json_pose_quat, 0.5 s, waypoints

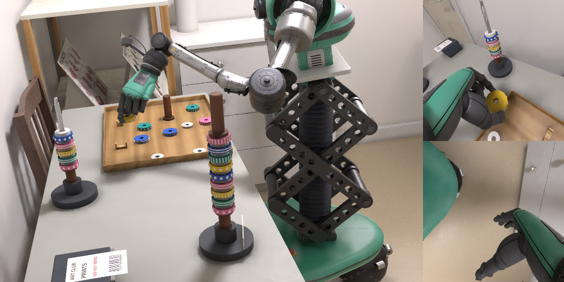R 7 -357 518, -69 16 -70, 60 -42 -68, 96, tips 15 -12 123, 21 106 124, 4 106 125, -13 107 122, -28 104 102. L 553 357 917, 34 -12 -93, -34 -94 0, 26, tips 16 -18 124, 15 -74 125, 6 -44 67, -10 -41 59, -21 -40 54. Base. Camera 242 1763 1460, 5 -91 -41, -100 -2 -7
{"right": {"position": [0.007, -0.357, 0.518], "rotation": [0.266, -0.794, -0.469, 0.280], "gripper": 0.096, "thumb": [0.015, -0.012, 0.123], "index": [0.021, 0.106, 0.124], "middle": [0.004, 0.106, 0.125], "ring": [-0.013, 0.107, 0.122], "little": [-0.028, 0.104, 0.102]}, "left": {"position": [0.553, 0.357, 0.917], "rotation": [0.033, 0.969, -0.169, 0.179], "gripper": 0.026, "thumb": [0.016, -0.018, 0.124], "index": [0.015, -0.074, 0.125], "middle": [0.006, -0.044, 0.067], "ring": [-0.010, -0.041, 0.059], "little": [-0.021, -0.040, 0.054]}, "base": [0.000, 0.000, 0.000]}

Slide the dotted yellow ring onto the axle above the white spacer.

{"left": {"position": [0.593, 0.435, 1.005], "rotation": [0.031, 0.968, -0.169, 0.182], "gripper": 0.011, "thumb": [0.016, -0.024, 0.123], "index": [0.016, -0.066, 0.124], "middle": [0.006, -0.044, 0.066]}}
